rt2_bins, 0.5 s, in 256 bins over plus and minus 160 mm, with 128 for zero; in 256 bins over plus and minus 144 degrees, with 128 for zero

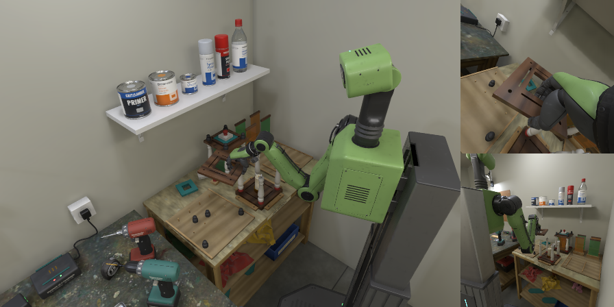R 513 -194 257, 9 -5 -99, 99 -9 10, 42, tips 14 19 124, 23 76 125, 6 76 125, -10 38 59. Base. Camera 120 720 1067, 34 -74 -58, -92 -39 -5

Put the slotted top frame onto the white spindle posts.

0 127 127 128 128 128 128 183 128 128 128 128 128 128 128 128 128 128 128 128 128 128 115
